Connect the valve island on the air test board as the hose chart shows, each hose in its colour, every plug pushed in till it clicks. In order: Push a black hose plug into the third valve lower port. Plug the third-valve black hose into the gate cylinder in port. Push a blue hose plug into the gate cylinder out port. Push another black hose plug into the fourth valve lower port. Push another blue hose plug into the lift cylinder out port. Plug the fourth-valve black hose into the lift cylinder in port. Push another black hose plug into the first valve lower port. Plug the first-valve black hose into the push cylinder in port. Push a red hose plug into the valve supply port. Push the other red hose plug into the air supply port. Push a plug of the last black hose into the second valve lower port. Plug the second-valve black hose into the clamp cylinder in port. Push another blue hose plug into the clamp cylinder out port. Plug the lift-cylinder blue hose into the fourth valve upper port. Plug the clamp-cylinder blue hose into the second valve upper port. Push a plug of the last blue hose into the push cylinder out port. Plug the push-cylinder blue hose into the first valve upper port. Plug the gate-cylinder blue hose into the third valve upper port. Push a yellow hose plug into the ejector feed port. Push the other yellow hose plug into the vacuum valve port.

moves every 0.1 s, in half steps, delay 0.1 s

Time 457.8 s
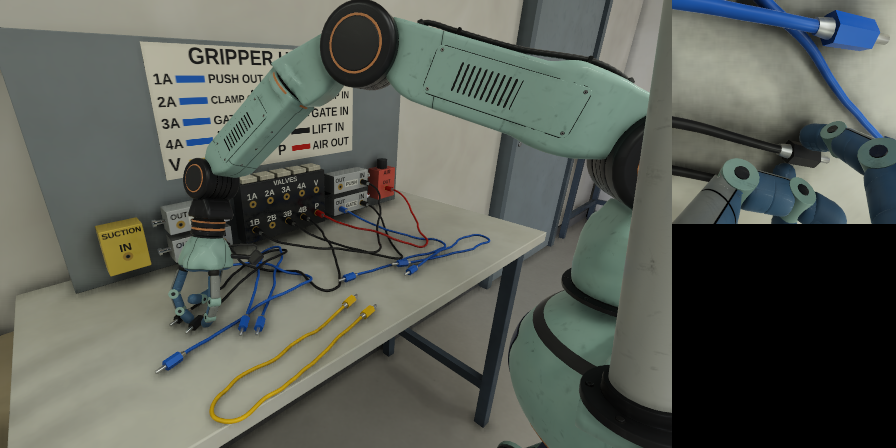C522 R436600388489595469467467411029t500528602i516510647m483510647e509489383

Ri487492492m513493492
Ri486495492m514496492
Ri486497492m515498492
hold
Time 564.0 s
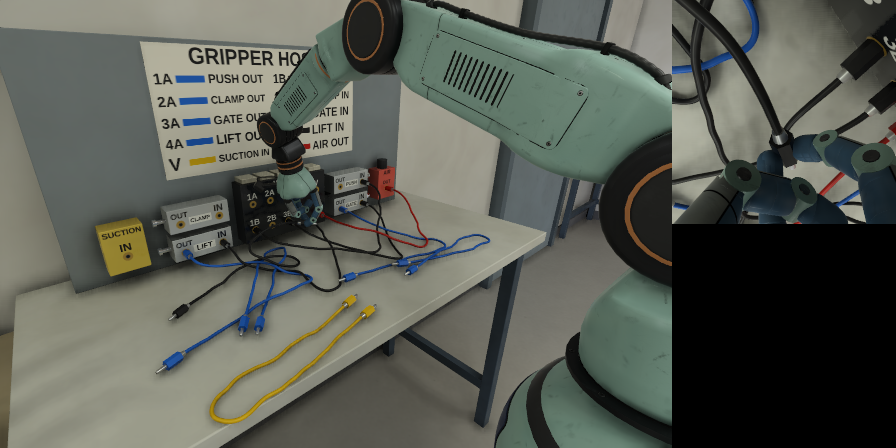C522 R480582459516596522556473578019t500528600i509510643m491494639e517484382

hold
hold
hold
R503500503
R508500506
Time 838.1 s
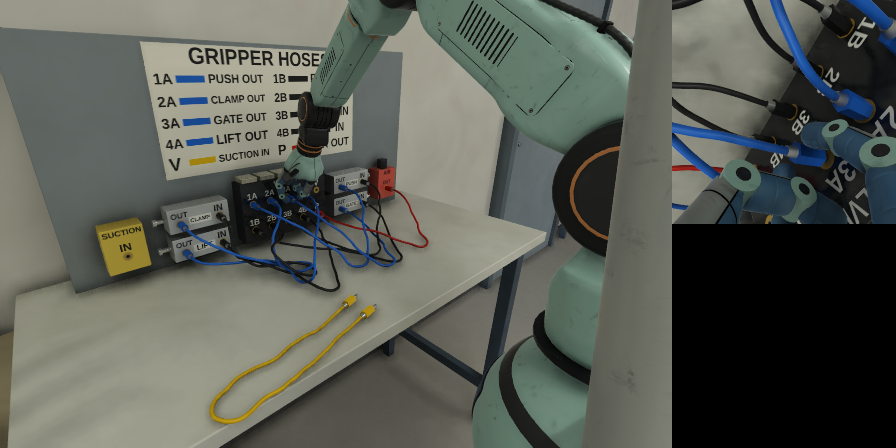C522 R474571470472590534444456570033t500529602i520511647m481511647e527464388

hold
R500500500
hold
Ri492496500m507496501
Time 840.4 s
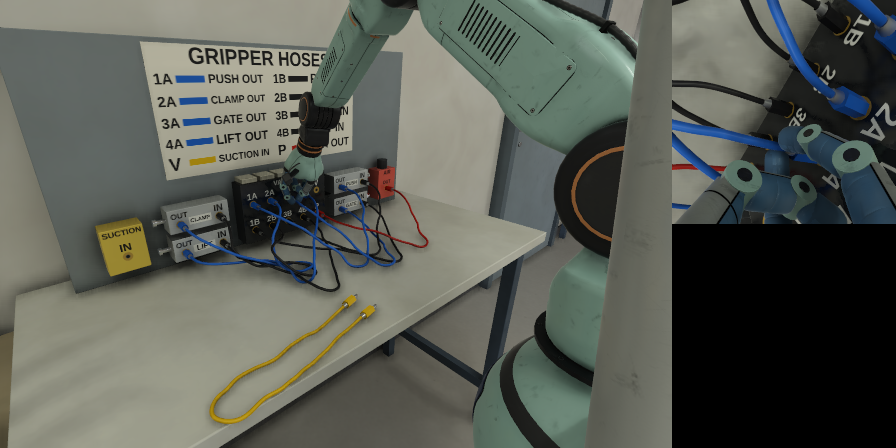C522 R473570471472589535444455570015t500528600i509498646m491498646e527464388

R485496518503500501500i490507496
R487496519t500500501i489507497m510507497
R487500519i489507498m511507498
R487502517
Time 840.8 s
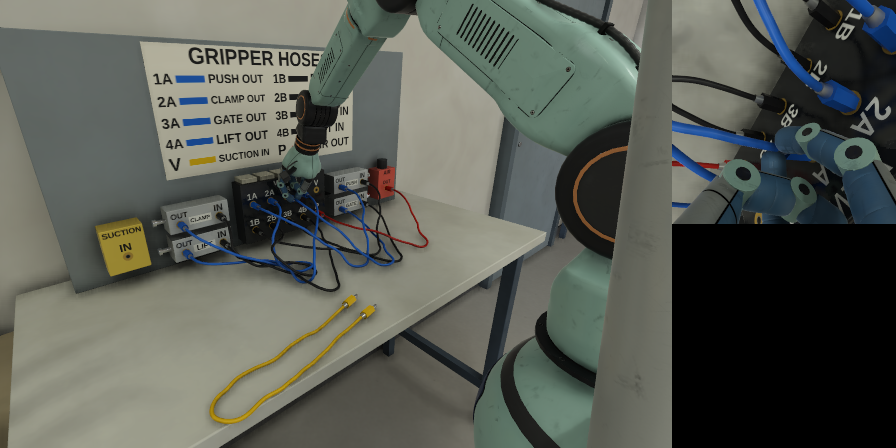C522 R472569473472589535444455570016t500528600i509496643m490496644e526466389

R485500513
R485498511
hold
R490496509
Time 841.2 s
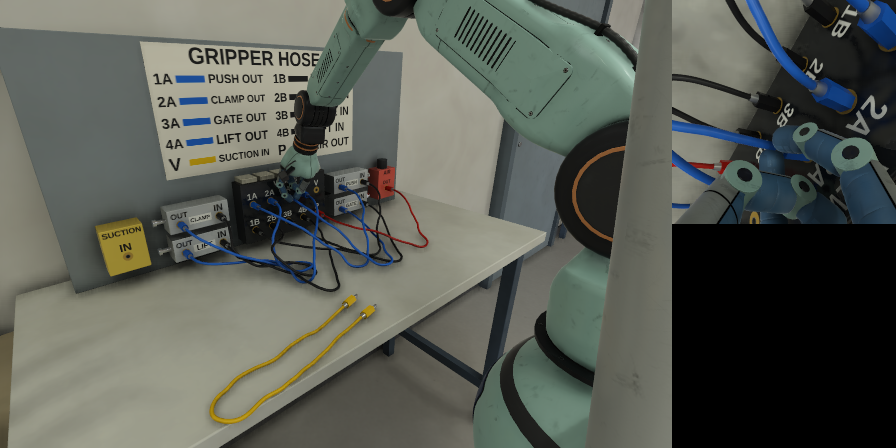C522 R471569474472589535444455570016t500528601i509495644m490495644e526467389

R491494511
hold
hold
R500500500
R510502491
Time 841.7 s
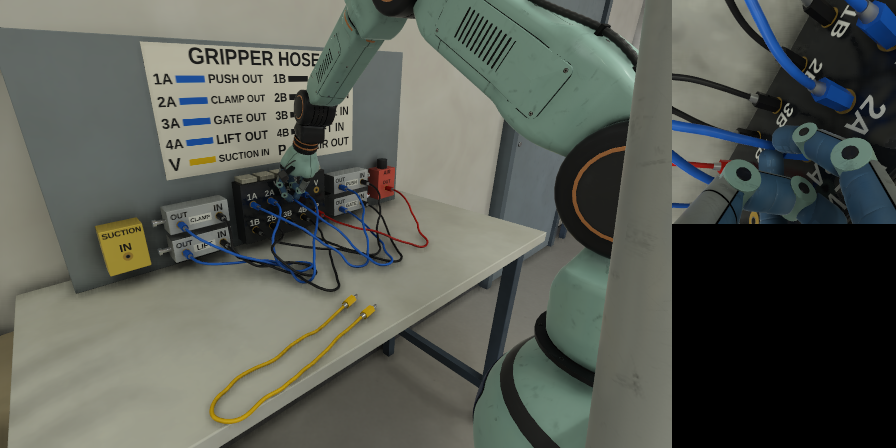C522 R471569474472590535444455570016t500528600i508495644m490495644e526467389

R514506485
R514506485t500501502i494506500m507506500
R509504489t500500501i491504498m511504498
Rt500500498i488499495m513499495
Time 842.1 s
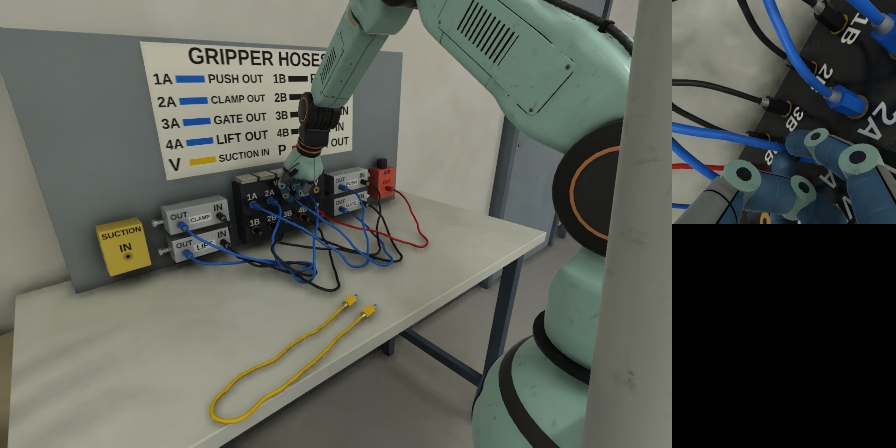C522 R473570471471589536444454569018t500528601i509507647m491507648e527464388

Ri486493492m514494493
Ri488490492m513492492
Ri499501498m502503498
Ri505506499m496508499
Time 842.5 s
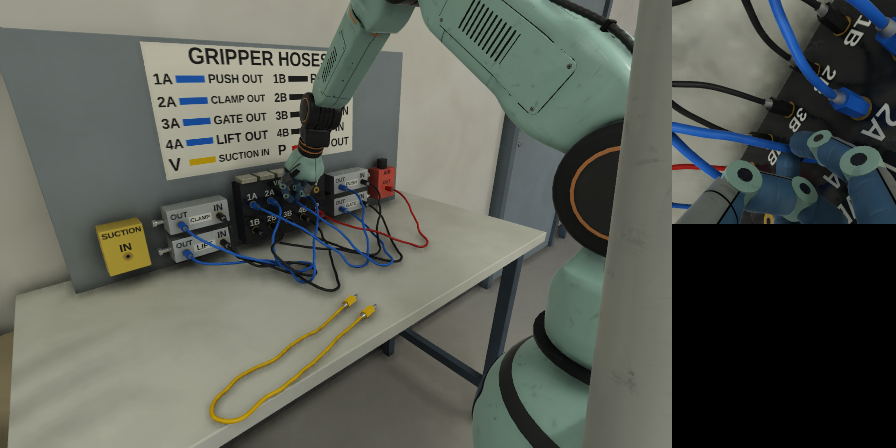C522 R474570471471589536444454569019t500528599i509508648m491508648e527463387

Rt500500501i504508499m497509499
Rt500500502i505507500m495507500
Rt500500502i505503502m491506502
Rt500500502i503499502m487506504
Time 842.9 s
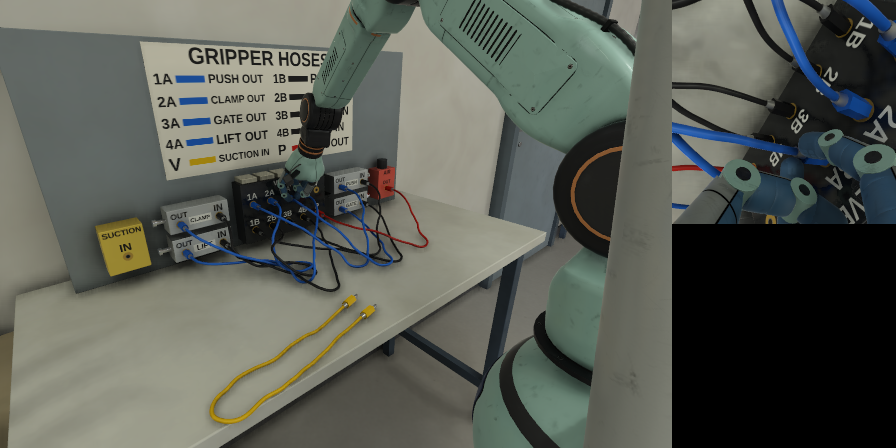C522 R474570470471589536444454569028t500528600i513515647m489514647e528463387

Rm487504504
Rt500500501i502497499m496497500
Ri502497499m502494498
Ri503498498m504495497
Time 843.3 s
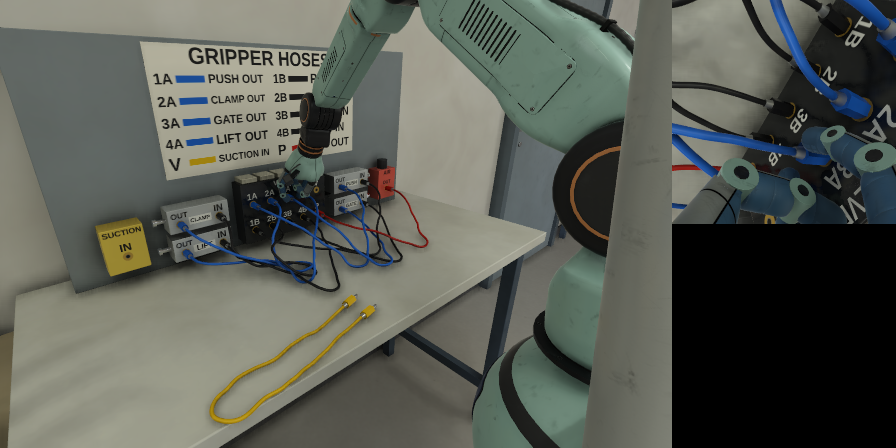C522 R474570470471589536444454569037t500528602i516514649m476517650e527463387

Rm503496498
hold
hold
R517486474498506501500
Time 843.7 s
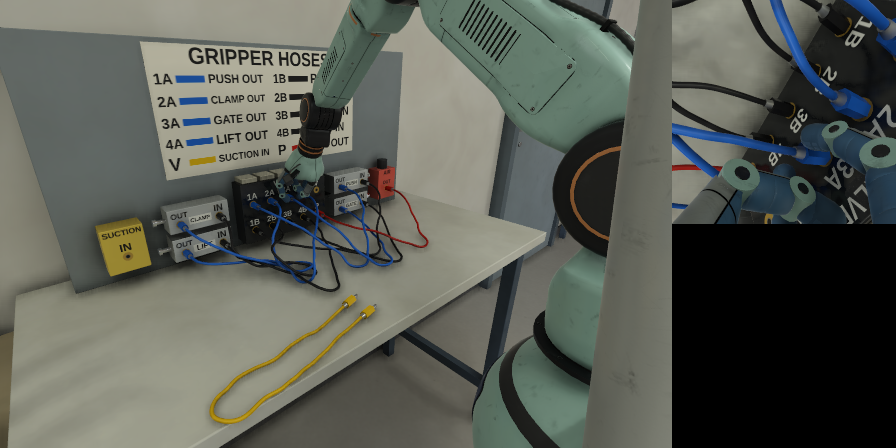C522 R474570470471589536444454569033t500528602i519512647m480512647e528463387

R532470443494514502500
R543464419486530502500
R547468405478546503500
R543478400476556504500
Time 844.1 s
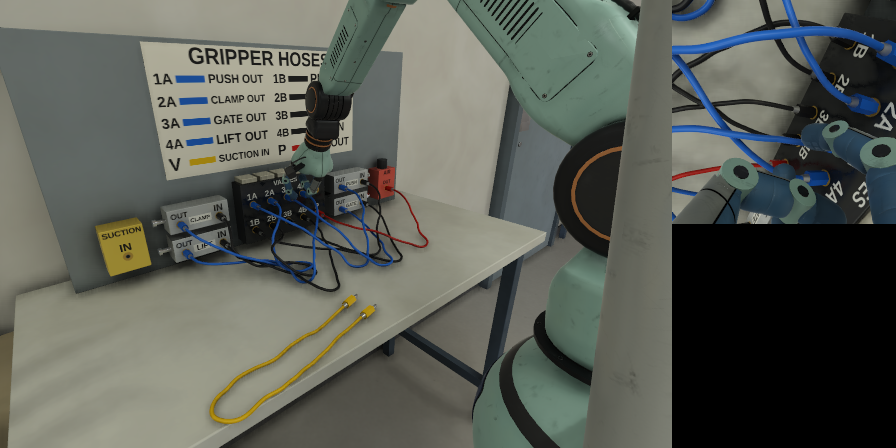C522 R481564457475591534458458580033t500528602i519512647m480511647e531454380

R540488397478560503500
R537494400479562501500
R535498402483562499500
R533500403487560498500
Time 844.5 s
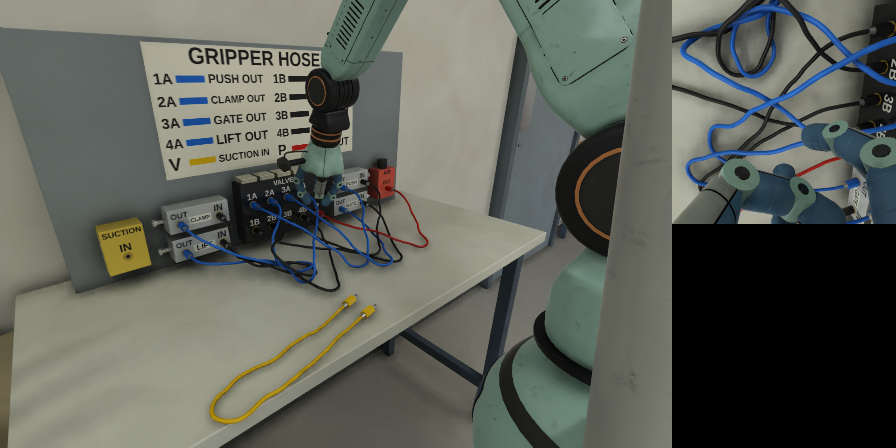C522 R490562434486595528499471596033t500528602i519512647m480511647e535443367

R532502403489558499500
R533510401493556498500
R533524403494554494500
R528550413494550489500
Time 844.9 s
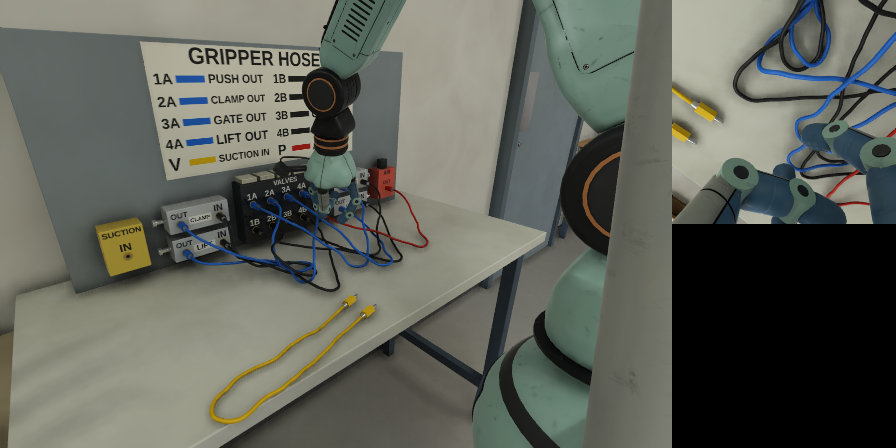C522 R497563412498597525540477589033t500528602i519512647m480511647e538437357

R521572430493542485500
R515578451494528487500
R509570470497514490500
R505544484
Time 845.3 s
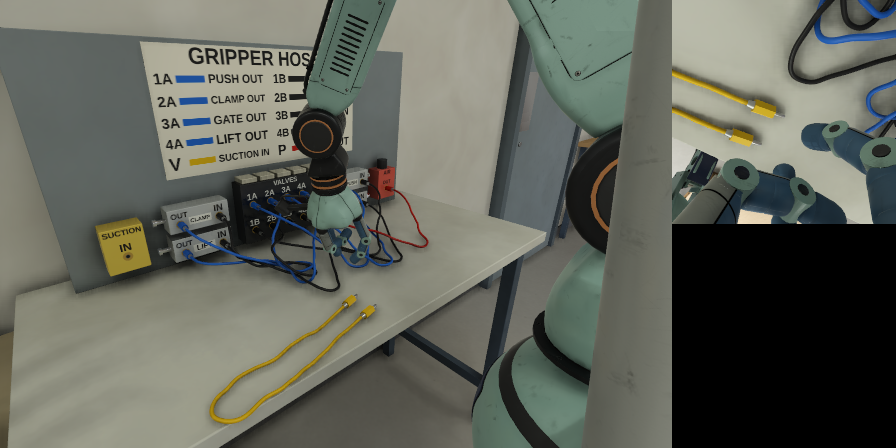C522 R502578398514597520560476576033t500528602i519512647m480511647e530441358

hold
hold
R500500500
R500504500498500501500
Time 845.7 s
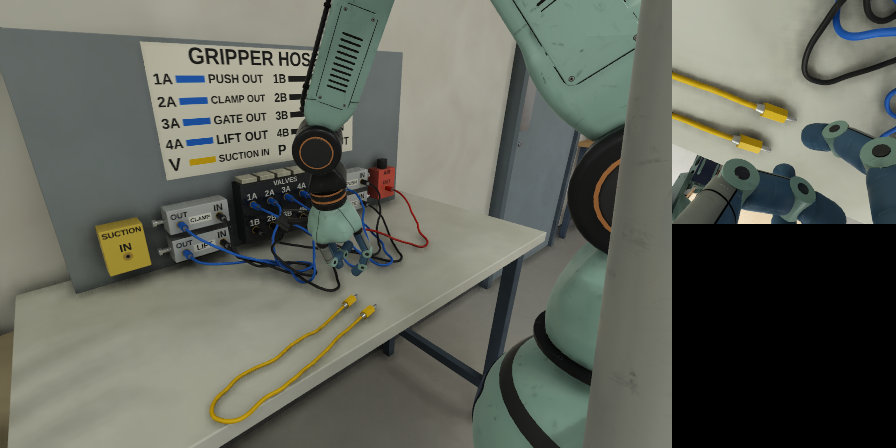C522 R502582397515597520560475576033t500528602i519512647m480511647e526444360

R503526495496498501500
R505550490494494502500
R503560489493494504500
R501558491493494504500
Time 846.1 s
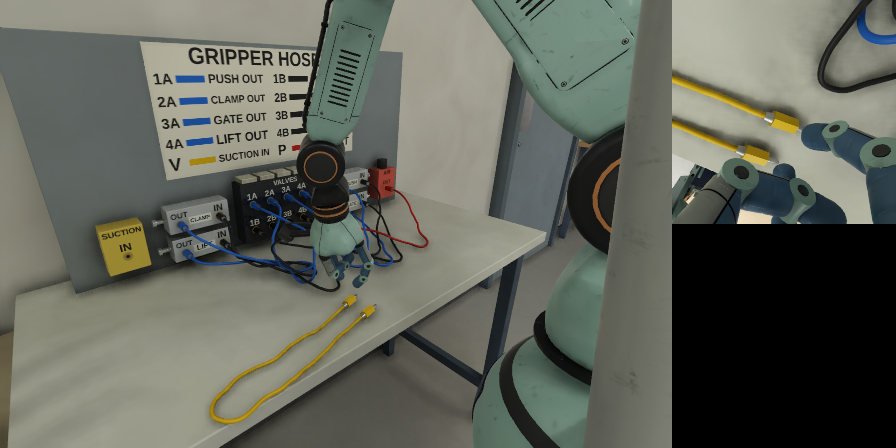C522 R503589395513598517559479578033t500528602i519512647m480511647e523447363

R503546495
R501532497
R500516500
hold
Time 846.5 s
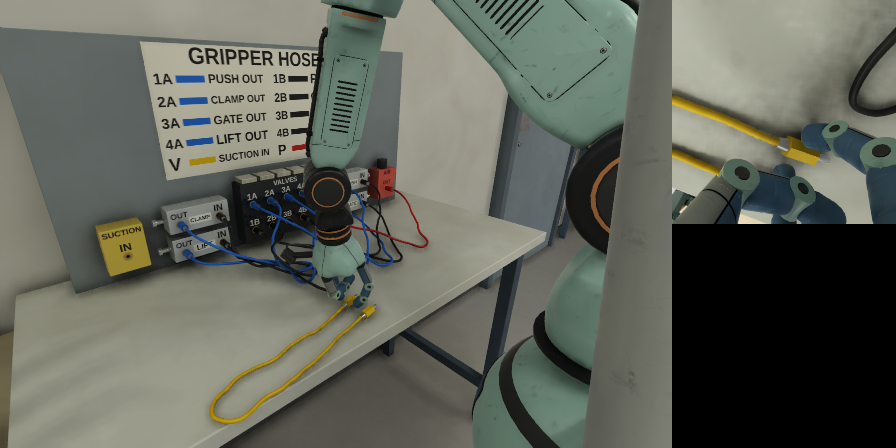C522 R503598394512598515557481580033t500528602i519512647m480511647e518454368

R500500500
hold
hold
R500504500
R500508500
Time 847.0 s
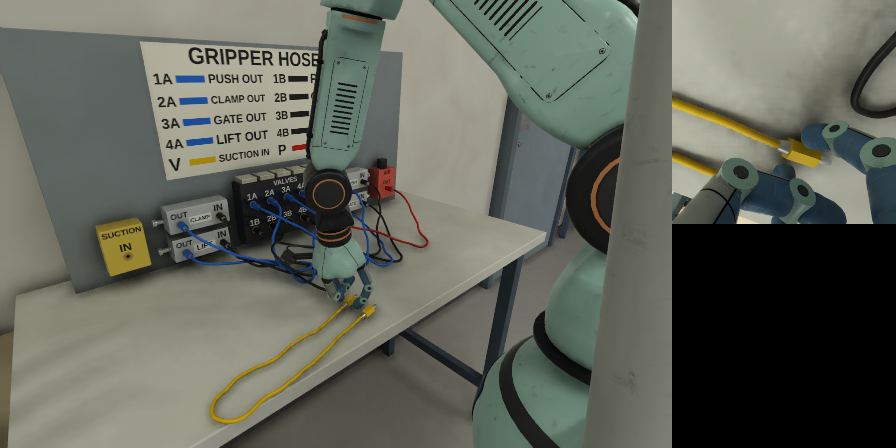C522 R503598394511598515557481580033t500528602i519512647m480511647e518454369

R500508500
R500500500i501499500m500500499
hold
hold
Rm499500500
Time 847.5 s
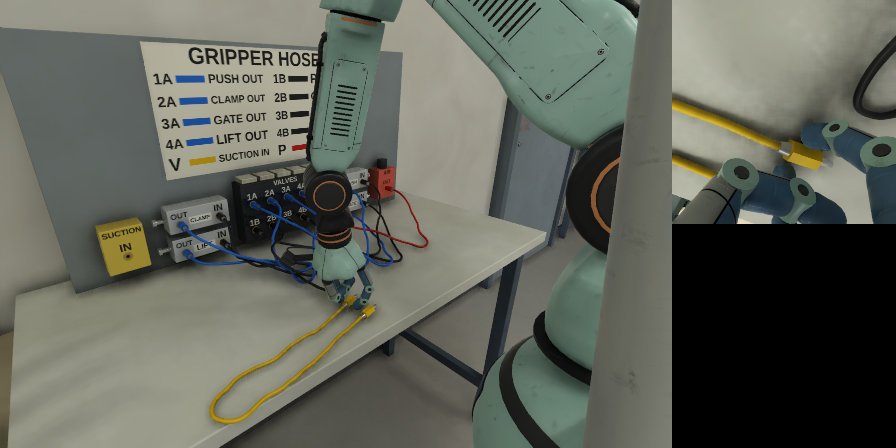C522 R503599394511598515557481580033t500528602i520511646m481511646e517455369

hold
Ri501501500
Ri501501501
R501500502503500501500
R499498503i500500501
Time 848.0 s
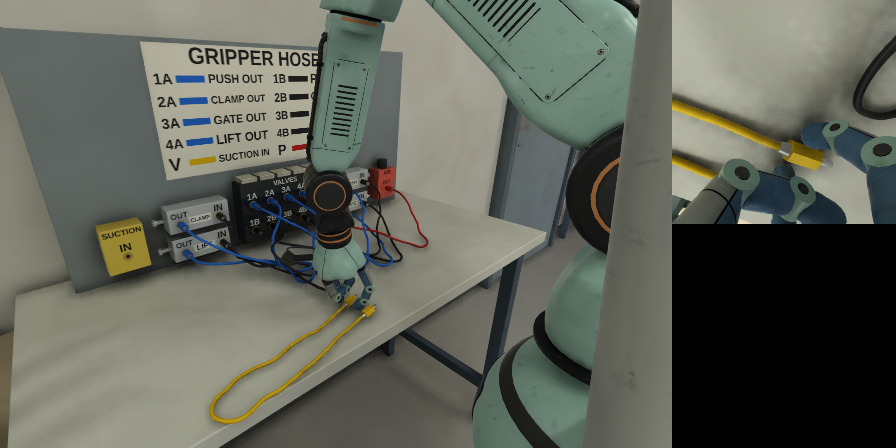C522 R503599394511598515557481580033t500528602i520511647m480511646e517455369

Ri499500500
R500500500
hold
hold
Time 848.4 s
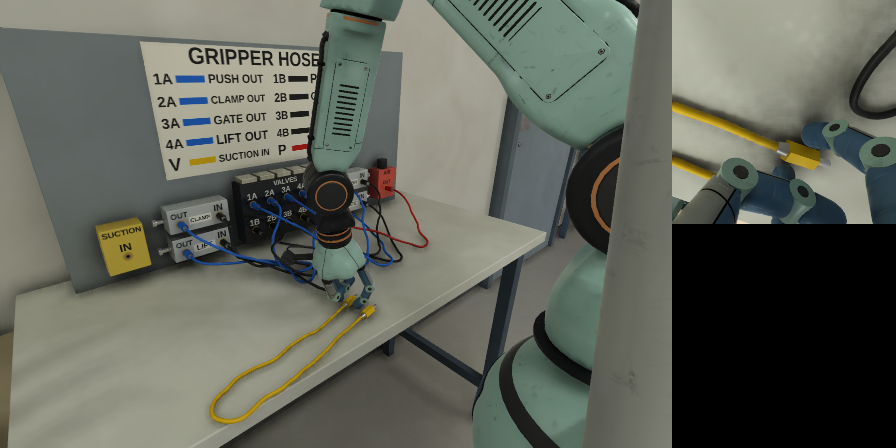C522 R503599395511598516557481580033t500528602i520512647m480511646e517455369

Ri493495500m506497501
Ri487492493m513493493
Ri487492493m513493493
Ri487493492m513493492
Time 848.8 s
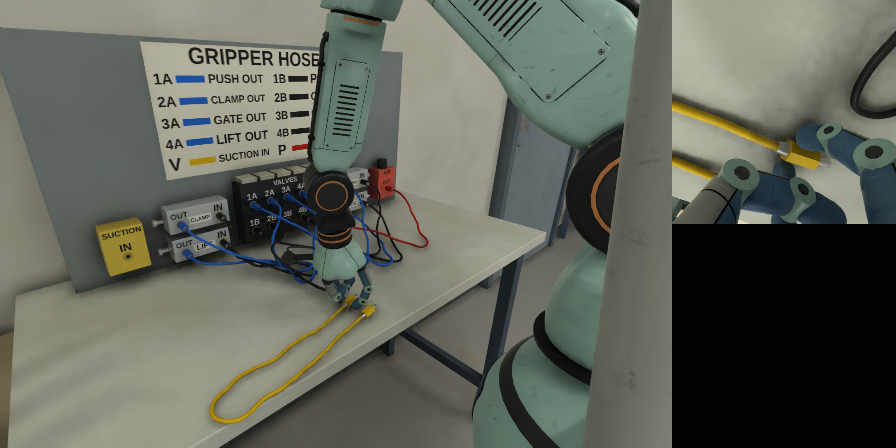C522 R503599395511598516557481580025t500528602i514508646m485509646e517455369

Ri487495492m513494492
Ri485497492m514496492
Ri485499492
Rt500500498m514498493
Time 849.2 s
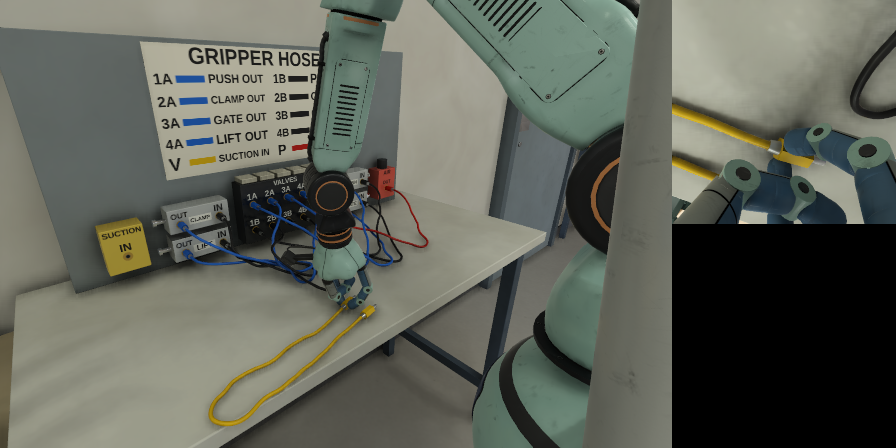C522 R503599395511598516557481580019t500528602i511502642m487503642e517455369

Rt500500497i486499493
hold
hold
hold
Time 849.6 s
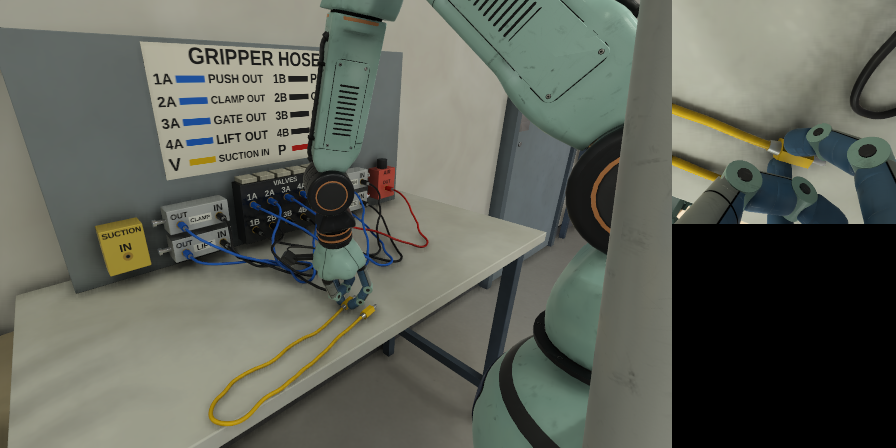C522 R503599395511598516557481580019t500528599i511503642m487503642e517455369

R500494500
R500486500
R500476500
R502472499
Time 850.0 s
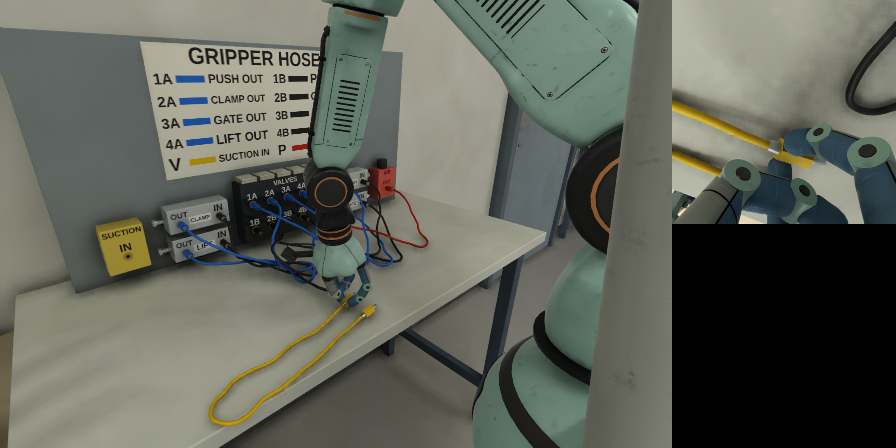C522 R503597395511598516557481580019t500528599i511503642m487503642e518454368

R500480500
R500494500
hold
hold
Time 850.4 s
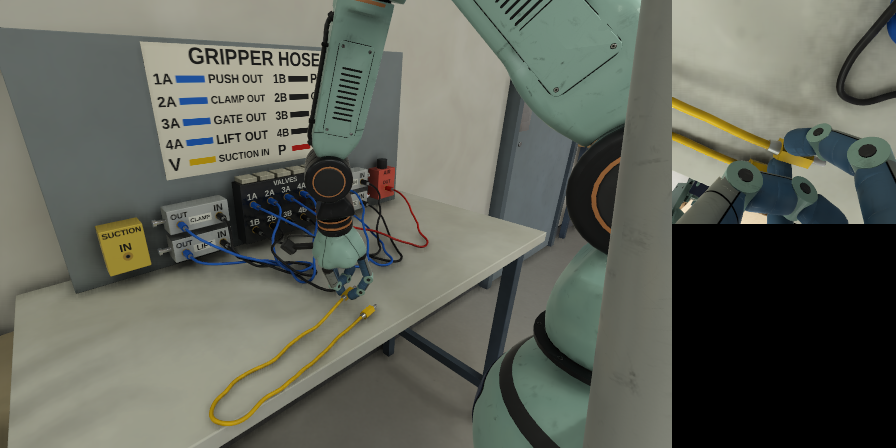C522 R503594395511598516557481580019t500528599i511503642m487503642e521451366

R486478502512494492500
R472454503523488486500
R452434501523482486500
R441426498519478487500
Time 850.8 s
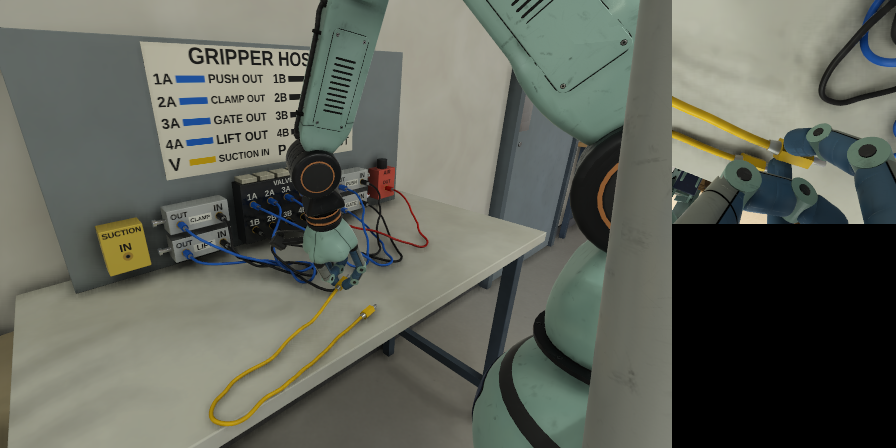C522 R499587395516595527551469580019t500528599i511503642m488503642e520449362

R432420497516476491500
R425420495511474494500
R415424492510474497500
R410434489510474497500
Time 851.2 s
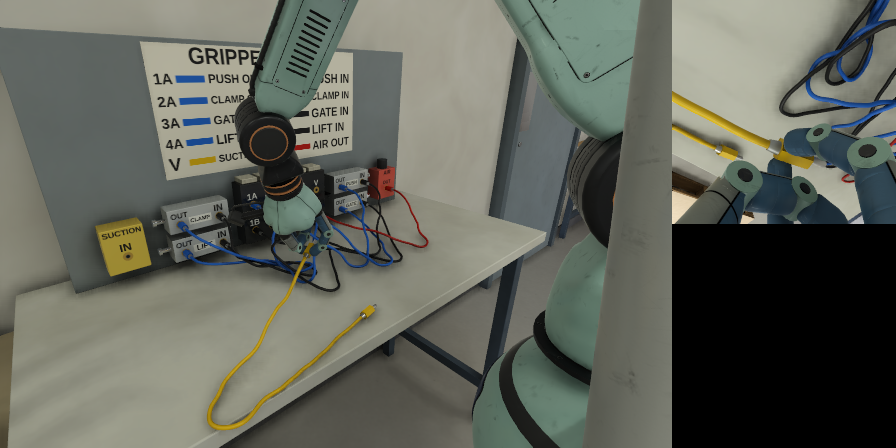C522 R483569395515591540533458585019t500528599i511503642m488503642e522443352

R403452486506468498500
R395466482502460499500
R392482479500456500500
R391496477500456500500
